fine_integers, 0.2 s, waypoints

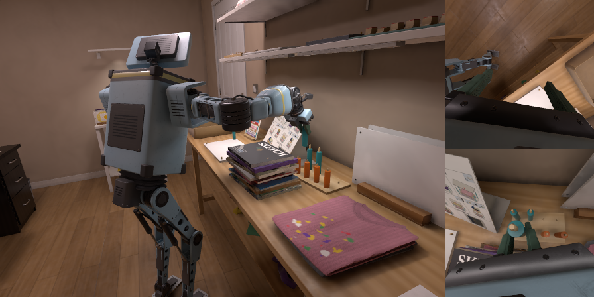R 314 -653 231, 56 -16 -81, -29 -96 -1, 23. L 363 295 295, 2 2 -100, 100 -2 2, 110. Base. Camera -791 -989 535, 77 56 -31, 56 -82 -7
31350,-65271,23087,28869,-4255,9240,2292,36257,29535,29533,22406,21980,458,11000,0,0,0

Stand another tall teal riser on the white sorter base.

33139,-60333,23239,28713,-4956,9098,6,36305,29509,29589,22397,21969,461,11000,-1,0,-1
